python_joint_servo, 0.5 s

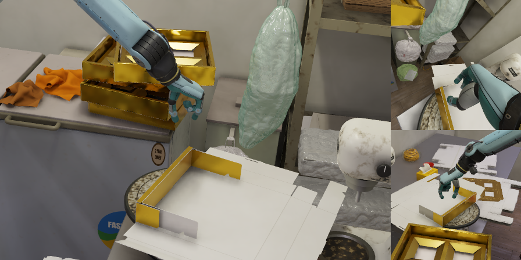R joints -28 38 -25 94 -114 -29 108, 874 114 308, 0 0 -100, 87 50 0, 22, tips 15 21 124, 15 73 125, 6 44 74, -10 40 66, -21 39 59. Torso joints 764. Camera 1084 -1403 1136, -10 86 -49, 98 16 7
arm.servo_j([-0.484, 0.663, -0.444, 1.643, -1.997, -0.498, 1.888])
arm.gripper.move(0.022)
arm.move_thumb(0.015, 0.021, 0.124)
arm.move_index(0.015, 0.073, 0.125)
arm.move_middle(0.006, 0.044, 0.074)
arm.move_ring(-0.010, 0.040, 0.066)
arm.move_little(-0.021, 0.039, 0.059)
torso.move(0.764)

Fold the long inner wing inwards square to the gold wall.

finish()
